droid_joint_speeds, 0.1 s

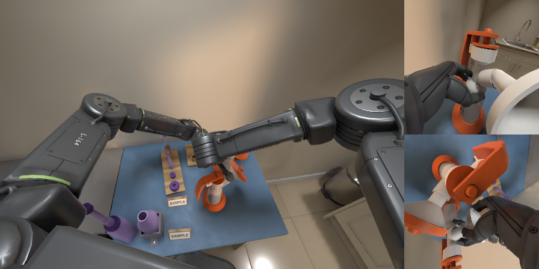R joints 98 3 -117 109 59 -70 -11, 445 39 174, 72 -43 -55, -15 67 -73, 46, tips 14 20 103, 19 76 106, 4 81 106, -9 36 47, -18 35 43. L joints 81 27 -125 74 14 29 124, 515 6 104, -45 -65 -61, -82 58 -1, 37, tips 20 -18 104, 22 -69 106, 4 -67 105, -8 -36 47, -18 -35 43. Torso joints 851. Base. Camera 128 19 658, 64 16 -76, 24 -97 0

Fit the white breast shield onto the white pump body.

[0.00, 0.00, 0.00, 0.00, 0.00, 0.00, 0.00, 1.00, 0.000, 0.013, -0.014, 0.003, -0.015, -0.008, 0.006, -0.042, -0.017, 0.000, 0.000, 0.000, 0.000, 0.000, 0.000, 0.00, 0.00, 0.00, 0.00, 0.00, 0.00, 0.00, 0.73, 0.000, 0.000, 0.000, 0.000, 0.000, 0.000, 0.000, 0.000, 0.000, 0.000, 0.000, 0.000, 0.000, 0.000, 0.000, 0.000, 0.000, 0.000, 0.00]
